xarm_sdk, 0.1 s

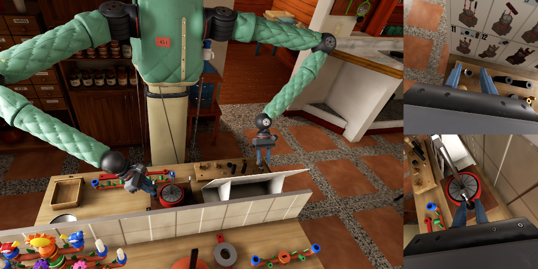R 631 -134 149, 19 68 -71, 96 -27 0, 19. L 497 444 101, 57 0 -82, -1 -100 0, 41. Base. Camera 1236 -126 975, -73 21 -65, 21 97 9
right.set_servo_cartesian([631.2, -133.7, 148.6, 179.9, -44.8, 74.6])
right.set_gripper_position(147)
left.set_servo_cartesian([497.4, 444.4, 100.7, 179.9, -34.9, -0.3])
left.set_gripper_position(315)
base.move(0.0, 0.0, 0.0)

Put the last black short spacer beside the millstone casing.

right.set_servo_cartesian([631.6, -133.8, 123.0, 179.7, -44.8, 74.7])
right.set_gripper_position(75)
left.set_servo_cartesian([497.4, 444.3, 100.8, 179.9, -34.9, -0.3])
